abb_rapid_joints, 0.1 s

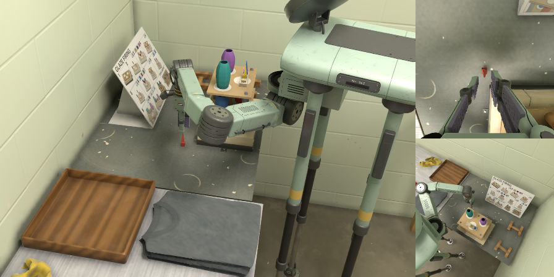R joints -76 103 82 127 75 89 -68, 593 66 97, 0 0 -100, 27 -96 0, 25. Torso joints 618. Base. Camera -119 1433 1158, 33 -74 -59, -91 -42 3
MoveAbsJ [-75.8,102.5,81.6,127.4,74.9,88.8,-67.9], vmax, fine, tool0;
g_MoveTo 25.4;
Set_torso [618.4];
Set_base [0.0,0.0,0.0];

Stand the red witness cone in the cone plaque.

MoveAbsJ [-75.7,102.0,83.0,127.9,76.1,87.9,-68.7], vmax, fine, tool0;
g_MoveTo 38.4;
